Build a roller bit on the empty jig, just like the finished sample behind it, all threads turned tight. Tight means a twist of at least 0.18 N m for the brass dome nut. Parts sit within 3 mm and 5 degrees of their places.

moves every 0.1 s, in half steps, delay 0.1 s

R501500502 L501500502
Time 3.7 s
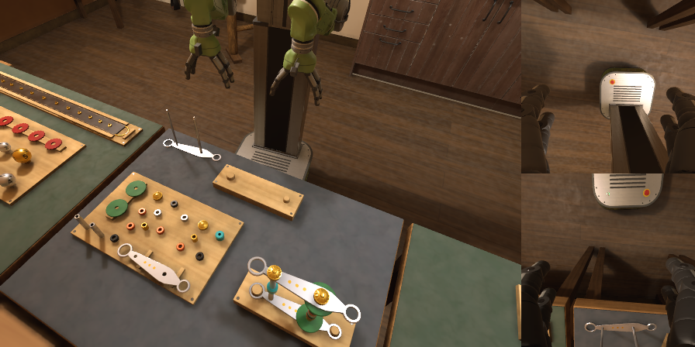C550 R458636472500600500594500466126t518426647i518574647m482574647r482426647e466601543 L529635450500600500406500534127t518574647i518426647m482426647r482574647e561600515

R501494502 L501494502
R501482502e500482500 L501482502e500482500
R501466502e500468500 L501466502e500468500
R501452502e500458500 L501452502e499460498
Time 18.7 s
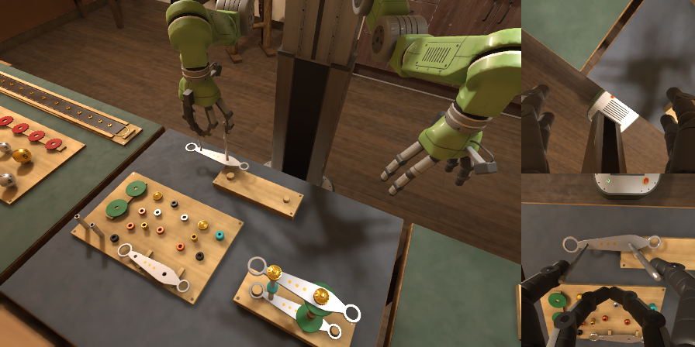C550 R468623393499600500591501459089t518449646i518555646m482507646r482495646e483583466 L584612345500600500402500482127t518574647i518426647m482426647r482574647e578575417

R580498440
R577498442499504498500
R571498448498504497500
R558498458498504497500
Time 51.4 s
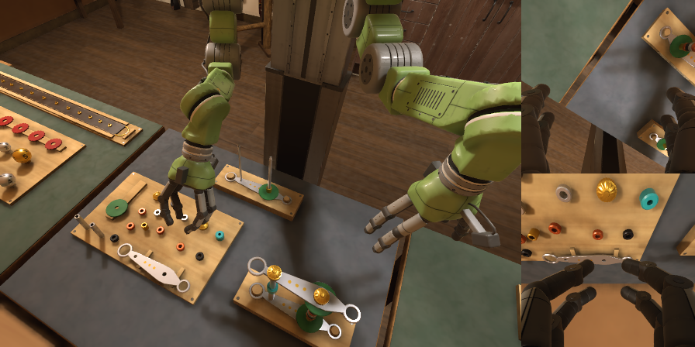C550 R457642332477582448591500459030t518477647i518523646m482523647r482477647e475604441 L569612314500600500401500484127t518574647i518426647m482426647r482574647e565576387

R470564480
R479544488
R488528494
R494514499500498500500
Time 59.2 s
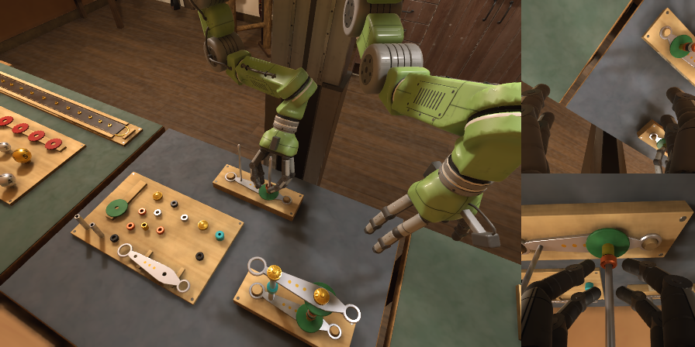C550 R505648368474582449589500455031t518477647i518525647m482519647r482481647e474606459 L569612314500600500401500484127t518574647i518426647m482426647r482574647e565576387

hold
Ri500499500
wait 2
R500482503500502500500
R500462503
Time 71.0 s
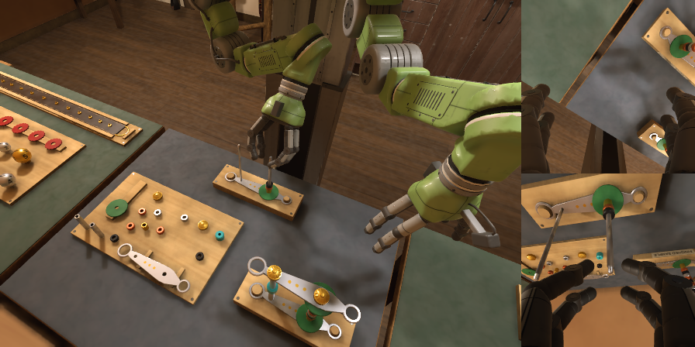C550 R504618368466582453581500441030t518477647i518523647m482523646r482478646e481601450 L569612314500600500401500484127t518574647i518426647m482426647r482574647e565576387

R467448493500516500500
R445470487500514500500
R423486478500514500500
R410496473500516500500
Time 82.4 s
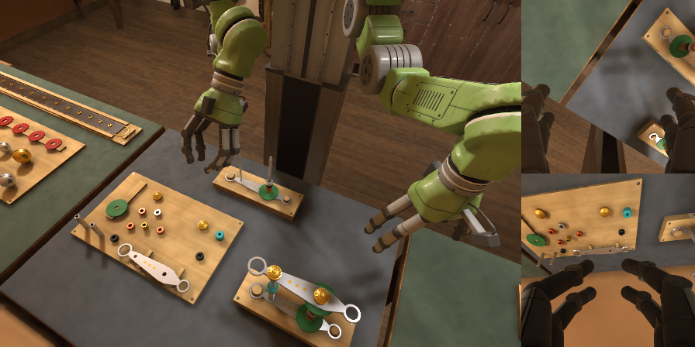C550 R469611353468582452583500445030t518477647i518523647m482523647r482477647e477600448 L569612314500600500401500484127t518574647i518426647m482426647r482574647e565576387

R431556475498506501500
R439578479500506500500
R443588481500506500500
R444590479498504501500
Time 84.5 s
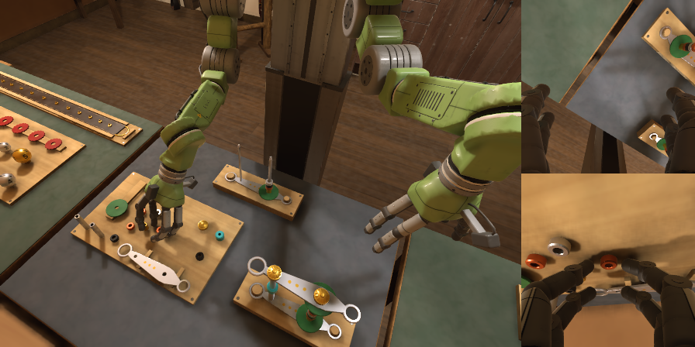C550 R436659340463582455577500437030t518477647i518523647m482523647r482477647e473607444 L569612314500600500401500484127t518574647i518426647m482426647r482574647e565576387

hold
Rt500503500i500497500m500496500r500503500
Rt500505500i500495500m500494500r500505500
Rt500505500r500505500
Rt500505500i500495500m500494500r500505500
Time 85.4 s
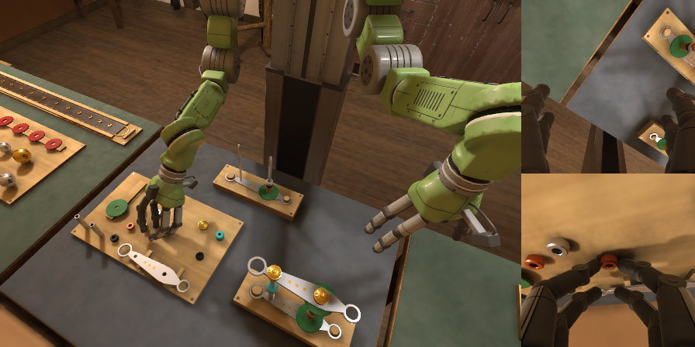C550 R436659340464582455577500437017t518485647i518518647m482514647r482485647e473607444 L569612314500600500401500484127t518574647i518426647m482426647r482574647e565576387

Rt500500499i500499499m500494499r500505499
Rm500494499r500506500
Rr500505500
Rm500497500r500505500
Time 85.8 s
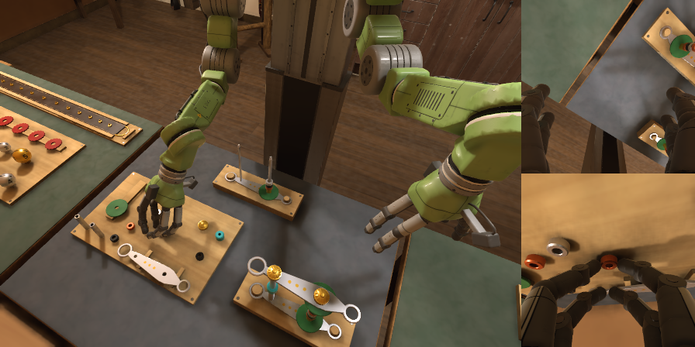C550 R436659340464582455577500437018t518485647i518519647m482507647r482491646e473607444 L569612314500600500401500484127t518574647i518426647m482426647r482574647e565576387

Rt500502499i500496499m500498499r500503498
Rt500506498i500491497m500492496r500507496
Rt500507497i500489496m500490495r500509495
hold
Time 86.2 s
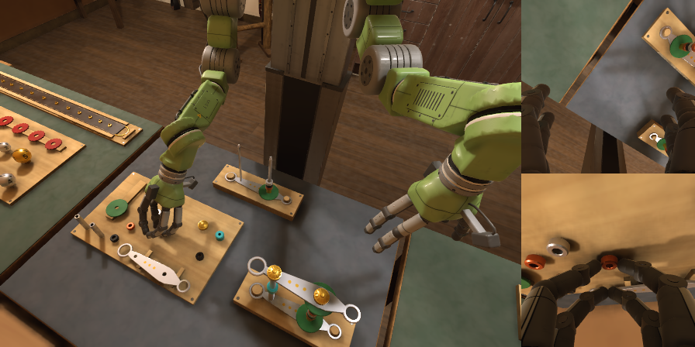C550 R436659340464582455577500437016t518486646i518518646m482506646r482493646e473607444 L569612314500600500401500484127t518574647i518426647m482426647r482574647e565576387

Rt500506498
Ri500490497
hold
R500498503
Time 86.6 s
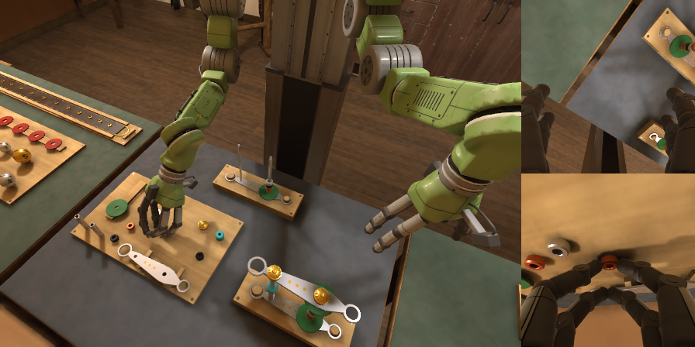C550 R436659340463582455577500437015t518486646i518517646m482505646r482493646e473607444 L569612314500600500401500484127t518574647i518426647m482426647r482574647e565576387

R500484503
R505464504t500505498i500492498m500493497r500507497
R523438510500498500500t500503499i500495499m500496498r500504498
R540422517500496500500i500496499
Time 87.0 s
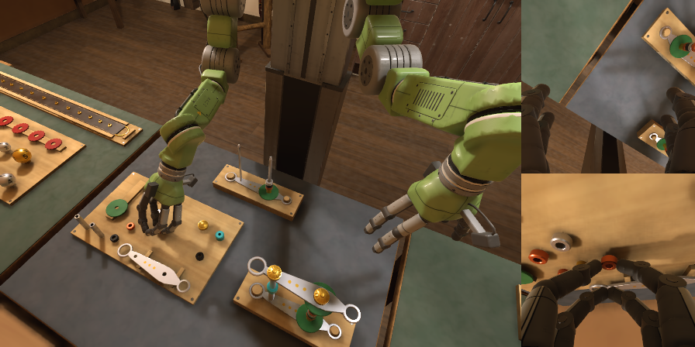C550 R436655340464582455578500437015t518486646i518517646m482505646r482493646e473607444 L569612314500600500401500484127t518574647i518426647m482426647r482574647e565576387

R552414523500494500500
R559412525500494500500i500494498m500495498r500505498
R562414526500494500500t500504499i500493498m500494498r500506498
R562416526500492500500t500505498i500492497m500493497r500507497
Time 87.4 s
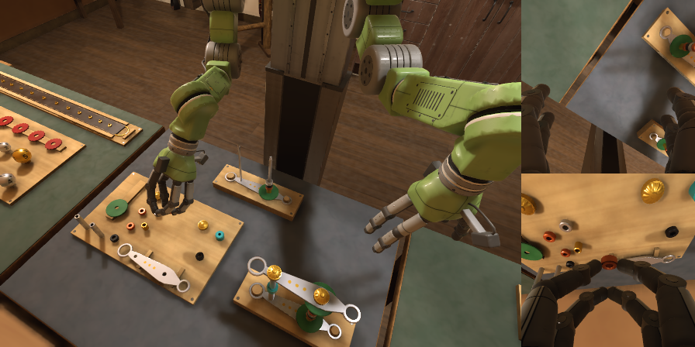C550 R449635345465581454580500440016t518486646i518518647m482505646r482493646e475605449 L569612314500600500401500484127t518574647i518426647m482426647r482574647e565576387

R566420528502492499500t500506498i500491497m500492497r500508497
R573428530502492499500t500507497i500490497m500491496r500509496
R581438534500492500500
R589452538500492500500m500491496
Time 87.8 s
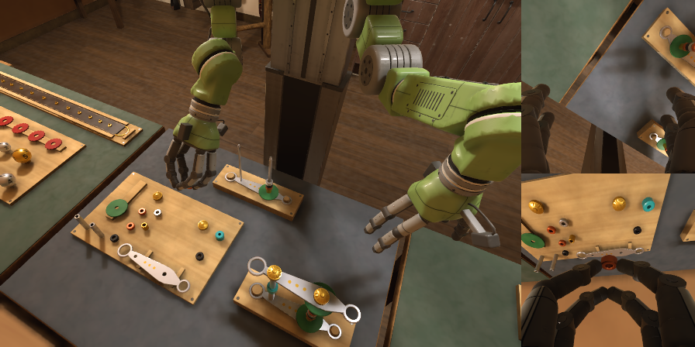C550 R462621350468582452583500445015t518486646i518517646m482505646r482493646e476603449 L569612314500600500401500484127t518574647i518426647m482426647r482574647e565576387

R596470540502494499500
R599486541502494499500
R599498541500492500500
R599502541499492498500
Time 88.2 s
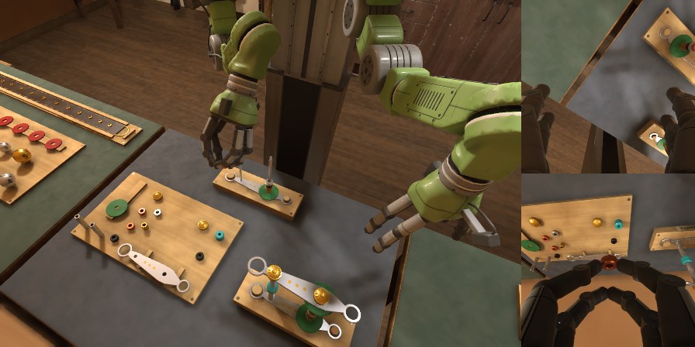C550 R482614358470582451586501449015t518486646i518517647m482505646r482493646e478601452 L569612314500600500401500484127t518574647i518426647m482426647r482574647e565576387

R589504538500494497500
R575504533502494499500
R554502525
R532502516t500504499i500493498m500494498r500506498
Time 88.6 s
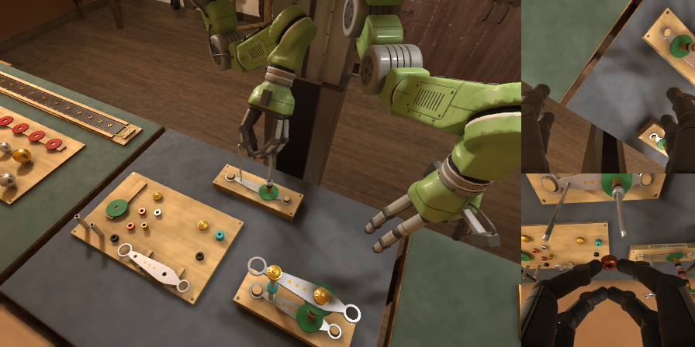C550 R501615366473582449588500453015t518486646i518517647m482505646r482493646e479601453 L569612314500600500401500484127t518574647i518426647m482426647r482574647e565576387

R515500506499498498500i500494498m500495498r500505498
Rt500503499i500495498m500496498r500504498
hold
R498498504
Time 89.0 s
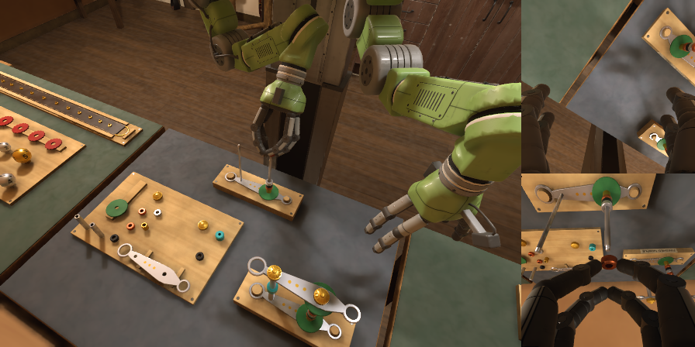C550 R505615367474582448589500455015t518486647i518517647m482505646r482493646e480601452 L569612314500600500401500484127t518574647i518426647m482426647r482574647e565576387

hold
hold
R498510504
R498520504
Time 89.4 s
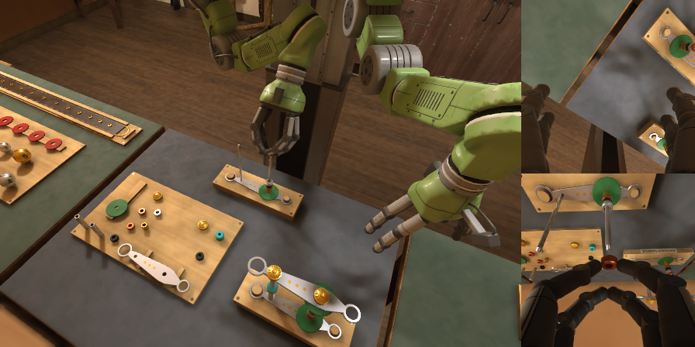C550 R505615367474582448589500455016t518486647i518517646m482505646r482493646e479601452 L569612314500600500401500484127t518574647i518426647m482426647r482574647e565576387

R498522504
R499520506
R499526506
R500534503
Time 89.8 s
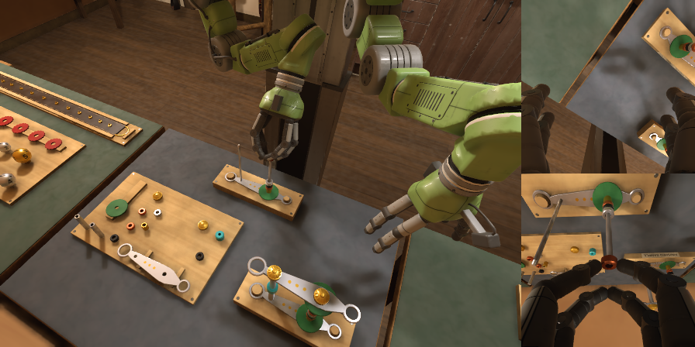C550 R505620368474582448589500455016t518486647i518517646m482505646r482493646e478602454 L569612314500600500401500484127t518574647i518426647m482426647r482574647e565576387

R500552503
R500570503
R500570503
R500558503t500504498i500494498m500495498r500506498
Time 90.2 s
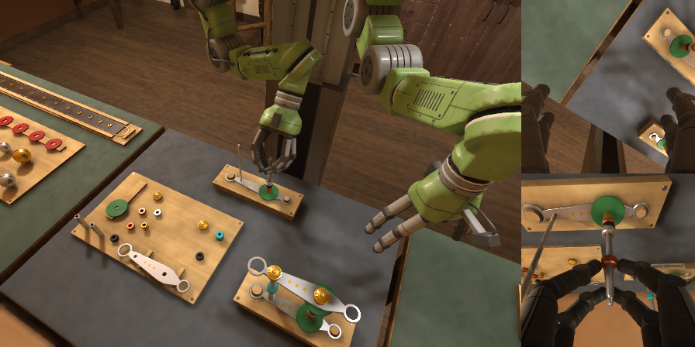C550 R505633368474582449589500454016t518486647i518517646m482505646r482493646e476605457 L569612314500600500401500484127t518574647i518426647m482426647r482574647e565576387

R498540504t500505498i500493498m500494498r500507498
R498524504t500504498i500494498m500495498r500505498
R500512503t500501499i500498499m500498499r500502499
Rt500499500i500501500m500501500r500499500
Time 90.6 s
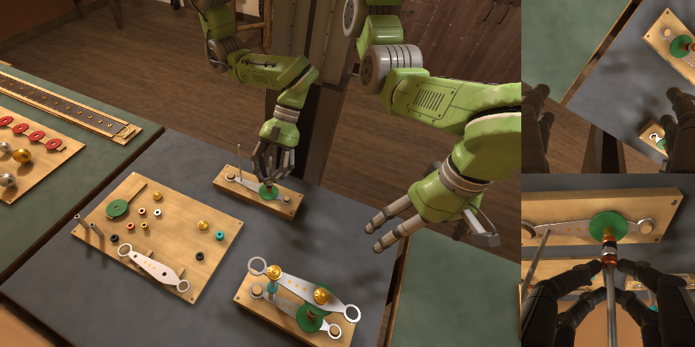C550 R505641368474582449589500455015t518486646i518517646m482505646r482493646e474607459 L569612314500600500401500484127t518574647i518426647m482426647r482574647e565576387

Rt500498501r500498500
Rt500498501i500502500m500502500r500498500
Rt500497500i500503500m500503500r500497500
Rt500495500i500506500m500508500r500492500
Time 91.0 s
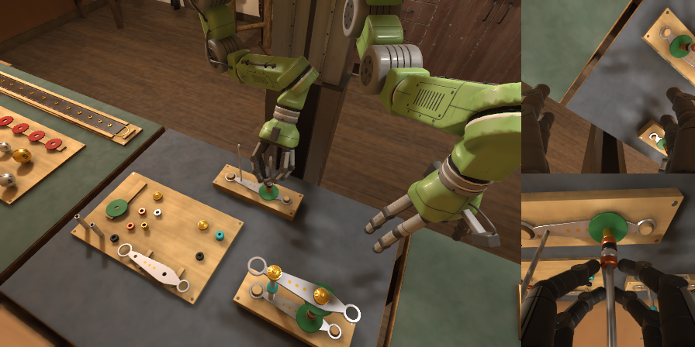C550 R505641368474582448589500455020t518484647i518519646m482507646r482491646e474607459 L569612314500600500401500484127t518574647i518426647m482426647r482574647e565576387

Rt500493500i500508500m500515500r500487500
Rt500495500i500505500
Ri500501500
Ri500497500
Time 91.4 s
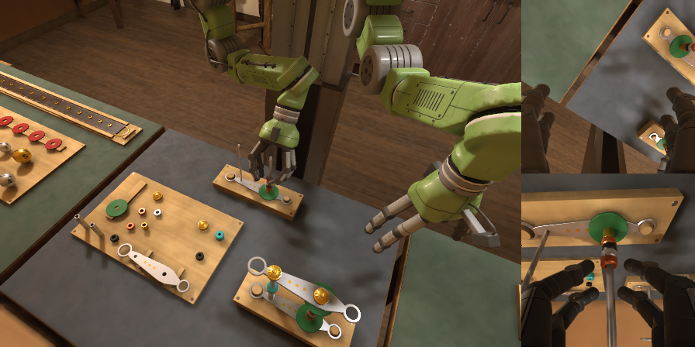C550 R505641368474582448589500455033t518477647i518526646m482520646r482479646e474607459 L569612314500600500401500484127t518574647i518426647m482426647r482574647e565576387

hold
Rm500501500r500499500
hold
hold
R492486496
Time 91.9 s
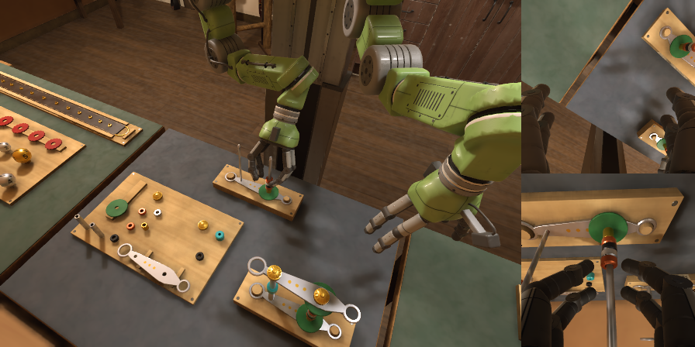C550 R505641368474582448589500455030t518477647i518523646m482523646r482477646e474607459 L569612314500600500401500484127t518574647i518426647m482426647r482574647e565576387

R481472484
R469454469
R457438457
R450430447
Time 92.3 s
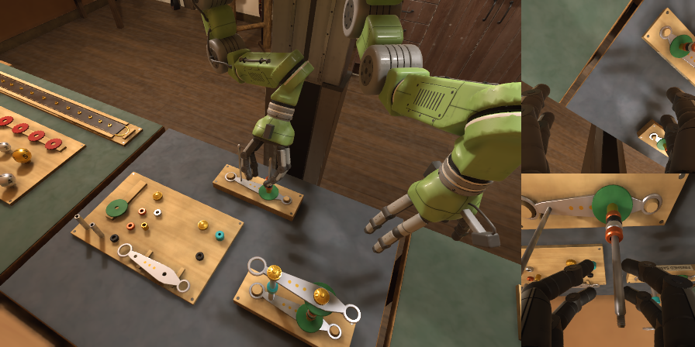C550 R500634362474582448589500455030t518477647i518523646m482523646r482477646e476606457 L569612314500600500401500484127t518574647i518426647m482426647r482574647e565576387

R445432444
R443438441501500502500
R440446437
R440462437498498501500
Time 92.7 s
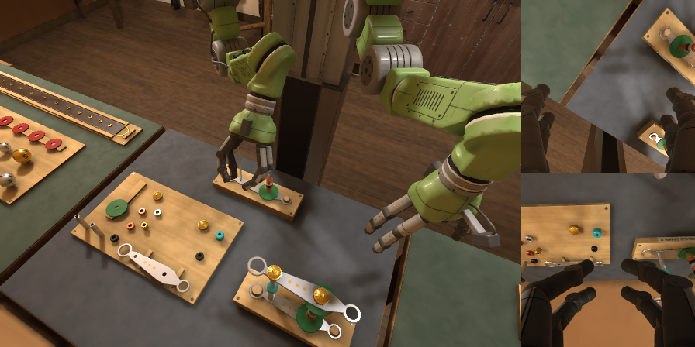C550 R488620349474582449589500455030t518477647i518523646m482523646r482477646e480603447 L569612314500600500401500484127t518574647i518426647m482426647r482574647e565576387

R440482440
R442516443
R447546447
R456570455
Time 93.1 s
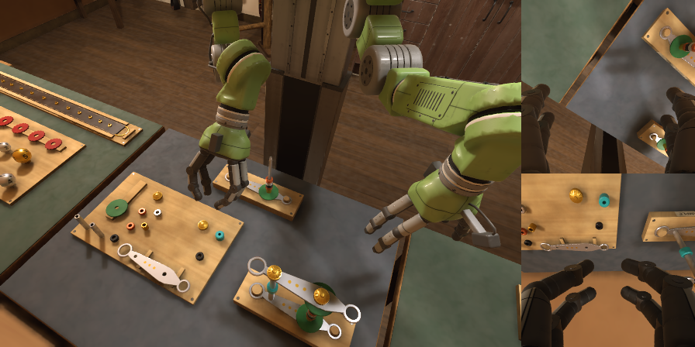C550 R475620335475582449590500456030t518477647i518523646m482523646r482477646e480602437 L569612314500600500401500484127t518574647i518426647m482426647r482574647e565576387

R462584463
R467594470
R472596473
R479588478
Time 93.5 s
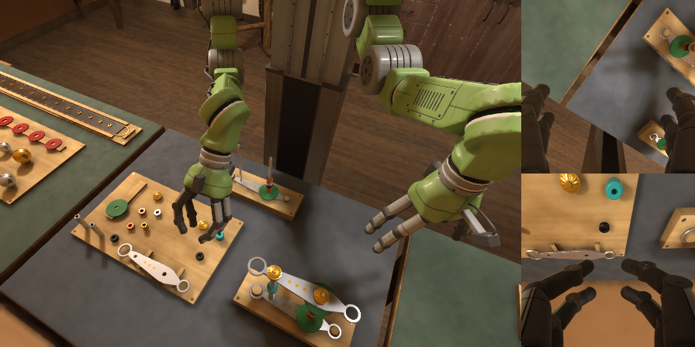C550 R467638327474582449590501456030t518477647i518523646m482523646r482477646e478604434 L569612314500600500401500484127t518574647i518426647m482426647r482574647e565576387

R484574485499498498500
R490554493
R494534499
R498514501
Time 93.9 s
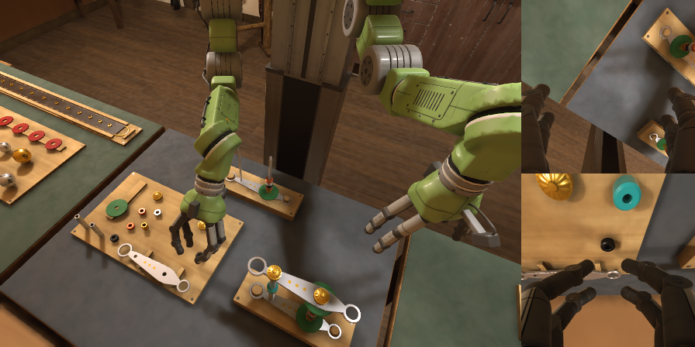C550 R464652323475582449590500456030t518477647i518523646m482523646r482477646e476605432 L569612314500600500401500484127t518574647i518426647m482426647r482574647e565576387

hold
hold
hold
R498514501
R497526500
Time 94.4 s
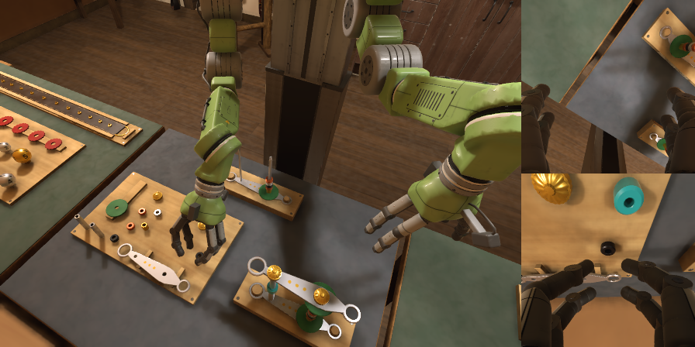C550 R464653323475582448590500457030t518477647i518523646m482523646r482477646e476605432 L569612314500600500401500484127t518574647i518426647m482426647r482574647e565576387

R498528501
R500522503
R500512503
hold
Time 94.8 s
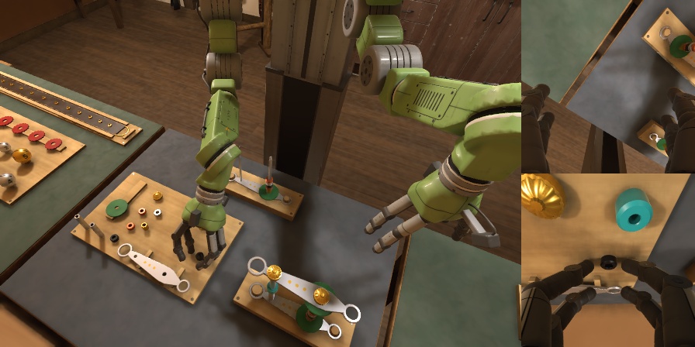C550 R463659322475582448590500456030t518477647i518523646m482523646r482477646e476606432 L569612314500600500401500484127t518574647i518426647m482426647r482574647e565576387

R500502503
Rt500503500i500498500m500498500r500502500
Rt500505500i500496500m500495500r500505500
hold
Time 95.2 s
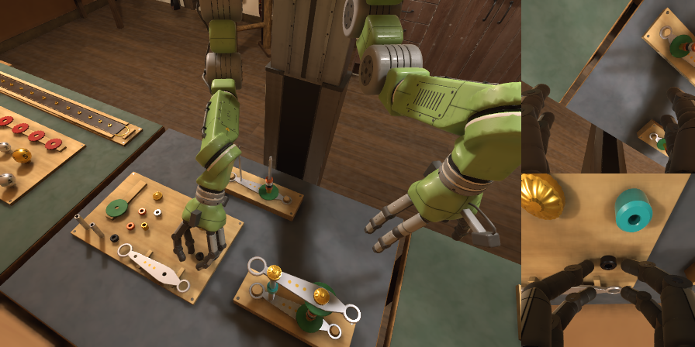C550 R464659322475582448590500457029t518478647i518522646m482522646r482478646e476605432 L569612314500600500401500484127t518574647i518426647m482426647r482574647e565576387

Rt500505500i500496500m500495500r500505500
Rt500505500i500496500m500495500r500505500
Rt500505500i500496500m500495500r500505500
Rt500505500i500495500m500495500r500505500
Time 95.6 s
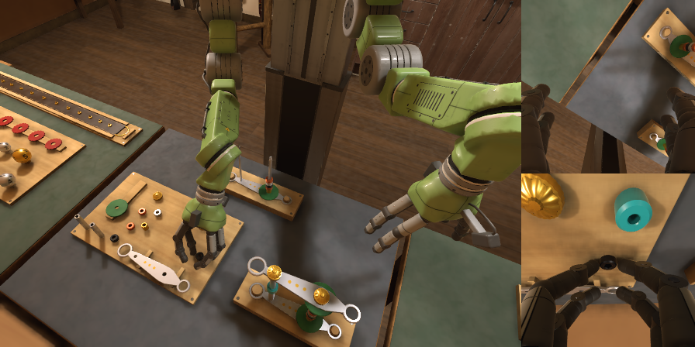C550 R464659322475582448590500457019t518484647i518518646m482516646r482484646e476605432 L569612314500600500401500484127t518574647i518426647m482426647r482574647e565576387

Rt501503500i500495500m500495500r500505500
Rt501500500i500501500m500495500r500505500
Ri500500499m500495500r500505500
Rt500500499m500495500r500505500
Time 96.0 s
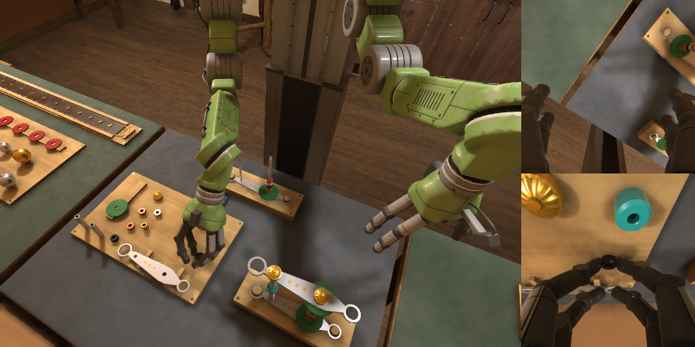C550 R464659322475582448590500457017t518485647i518518647m482511647r482489647e476605432 L569612314500600500401500484127t518574647i518426647m482426647r482574647e565576387

Rm500495500r500505500
Rt500502499m500499499r500501499
Rt500505498i500493498m500495497r500505497
Rt500508497i500489496m500491495r500509495
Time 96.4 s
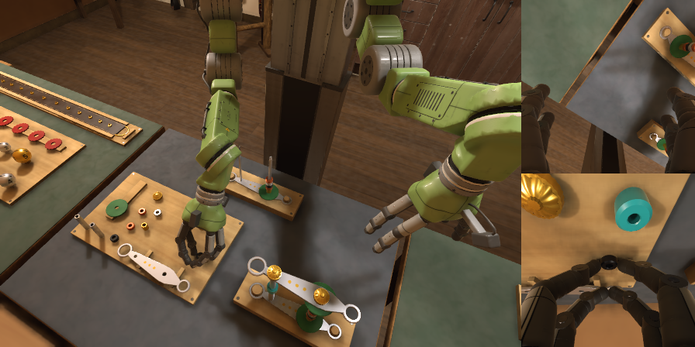C550 R464659322475582448590500457018t518485646i518518646m482507646r482493646e476605432 L569612314500600500401500484127t518574647i518426647m482426647r482574647e565576387

Rt500507498i500489497
hold
Rm500493497
Rr500507497
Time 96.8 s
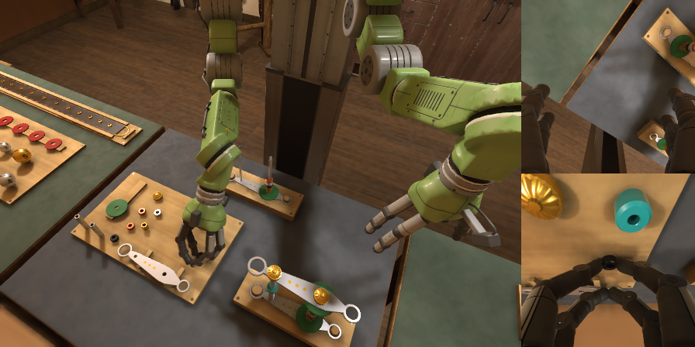C550 R464659322475582448590500457015t518487646i518517646m482506645r482494645e476605432 L569612314500600500401500484127t518574647i518426647m482426647r482574647e565576387

R498498504
R501484504
R502464506t500505498i500492497m500494497r500506497
R513436518t500503499i500495498m500497499r500503499
R526416531i500496499m500498499r500502499
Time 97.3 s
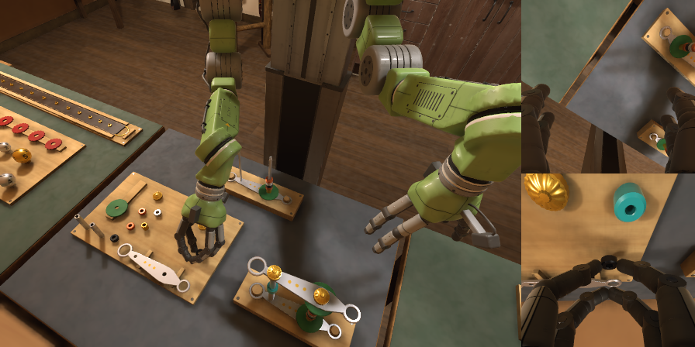C550 R465652324475582448590500457015t518486646i518517646m482506645r482494645e477605434 L569612314500600500401500484127t518574647i518426647m482426647r482574647e565576387

R535406539
R538406544500502500500i500494499m500496499r500504499
R539408545t500504498i500493497m500495498r500505498
R541410547t500505498i500492497m500494498r500506498
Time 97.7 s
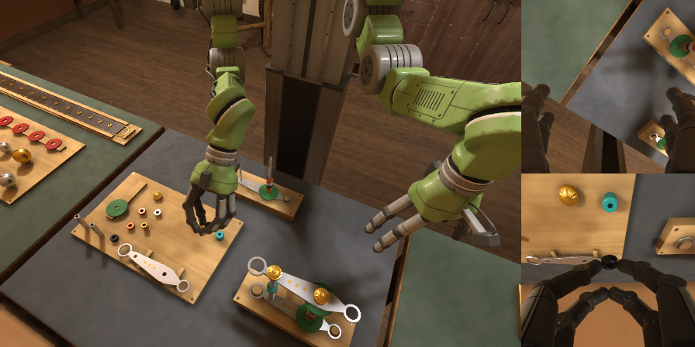C550 R472634332475582448590500456016t518486646i518518647m482506646r482493646e478605437 L569612314500600500401500484127t518574647i518426647m482426647r482574647e565576387

R544416552t500506498i500491497m500493497r500507497
R552424559501502502500t500507498i500491497m500492497r500508497
R561442567
R567462575
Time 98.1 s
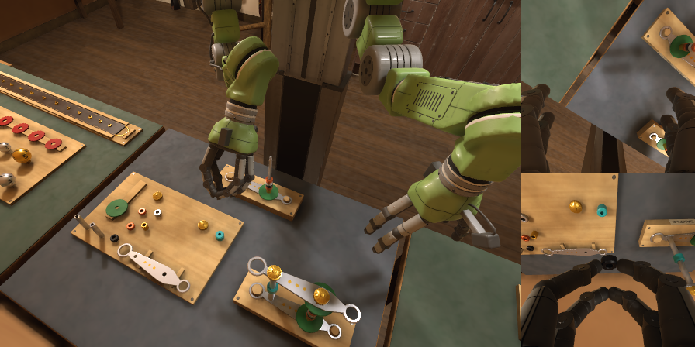C550 R482617343474581448590500456015t518487646i518517646m482506646r482494646e480603441 L569612314500600500401500484127t518574647i518426647m482426647r482574647e565576387

R571482581
R571496581
R565504573502502499500
R554506562
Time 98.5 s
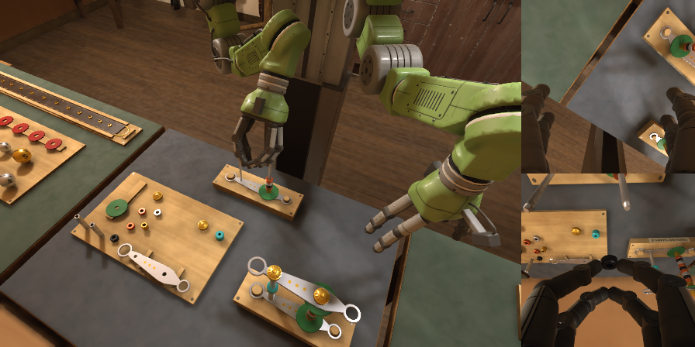C550 R497614360474581448589500455015t518487647i518517646m482506646r482494646e480602448 L569612314500600500401500484127t518574647i518426647m482426647r482574647e565576387

R539504545
R524502529
R511500514t500505498i499492497m500494497r500506497
R502500506t500503499i499495499m500497499r500503499
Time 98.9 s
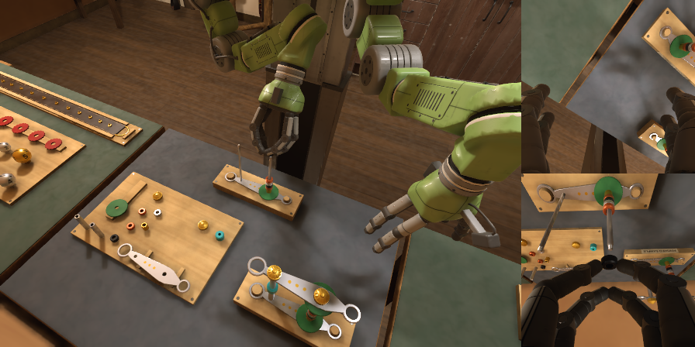C550 R505615368474582449589500455015t518487647i518517646m482506646r482494646e480602452 L569612314500600500401500484127t518574647i518426647m482426647r482574647e565576387

Rm500498499r500502499
Ri499495499
R500500503i499495498
R500510503e493494508 Le500502500
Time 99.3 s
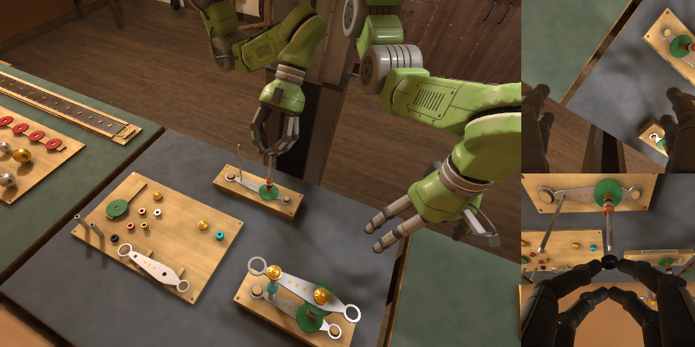C550 R505615368474582449589500455016t518486647i518518647m482507646r482493646e480602452 L569612314500600500401500484127t518574647i518426647m482426647r482574647e565576387

R501520502
R500524503
R500528503
R500538503
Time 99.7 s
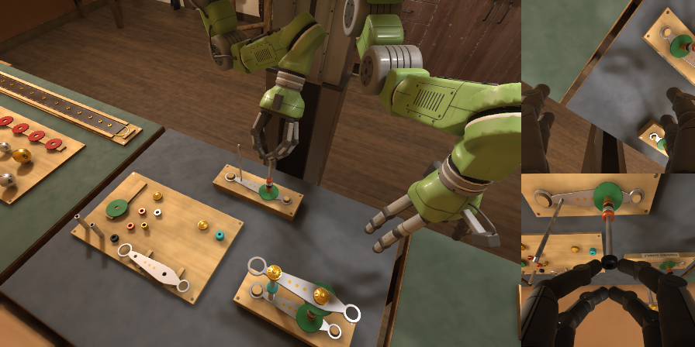C550 R505619368474582449589500455016t518486647i518518646m482507646r482493646e479602453 L569612314500600500401500484127t518574647i518426647m482426647r482574647e565576387

R500554503
R500566503
R500568503
R499552506i499494498m500496498r500504498
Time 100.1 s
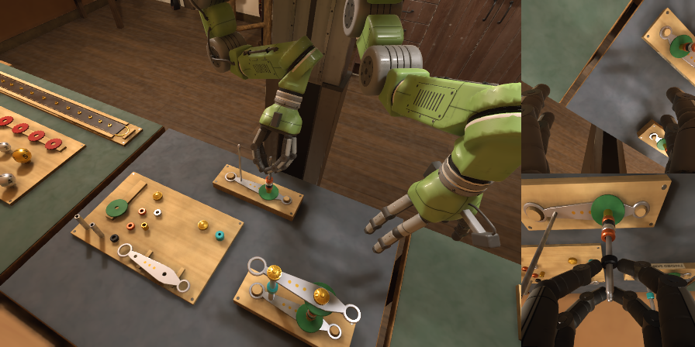C550 R505634368473582449589501455016t518486647i518518646m482507646r482493646e476605457 L569612314500600500401500484127t518574647i518426647m482426647r482574647e565576386

R499532506i499495499
R500514503t500501500i500498500m500499500r500501500
Rt500499500i500501500m500501500r500499500
Rt500498500i500501500m500502500r500498500
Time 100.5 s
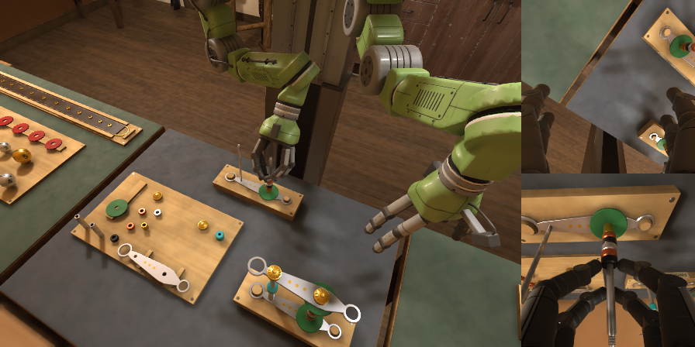C550 R505638368474582449589500455017t518486647i518518647m482507646r482493646e475606458 L569612314500600500401500484127t518574647i518426647m482426647r482574647e565576387

Rt500498500i500502500m500502500r500498500
Rt500497500i500503500m500503500r500497500
Rt500495500i500506500m500508500r500492500
Rt500493500i500508500m500514501r500487501
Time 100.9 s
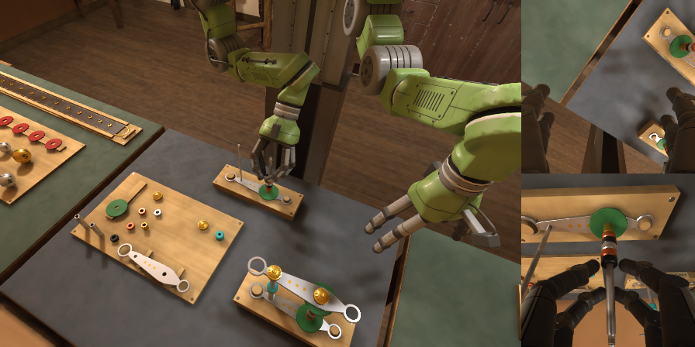C550 R505638368474582449589500455022t518483647i518521647m482509646r482491646e475606458 L569612314500600500401500484127t518574647i518426647m482426647r482574647e565576386

Ri500505500r500488501
Ri500501500
Ri500498500r500496500
Ri500497500
